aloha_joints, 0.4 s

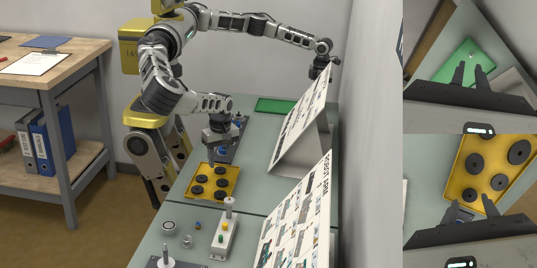R joints 90 71 -124 136 -116 67 -57, 270 -260 47, 0 0 -100, -80 -60 0, 52. L joints 78 31 -90 48 87 -79 45, 584 291 69, 0 -1 -100, 46 -89 1, 24. Torso joints 435. Base. Camera 476 -1458 821, -19 85 -48, 98 21 -1
[1.369, 0.543, -1.573, 0.843, 1.520, -1.376, 0.780, 0.22, 1.574, 1.243, -2.171, 2.367, -2.029, 1.167, -0.994, 0.47, 0.435, 0.000, 0.000, 0.000]

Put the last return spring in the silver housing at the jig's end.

[1.328, 0.471, -1.565, 0.698, 1.510, -1.335, 0.707, 0.22, 1.574, 1.243, -2.172, 2.367, -2.028, 1.166, -0.995, 0.47, 0.435, 0.000, 0.000, 0.000]
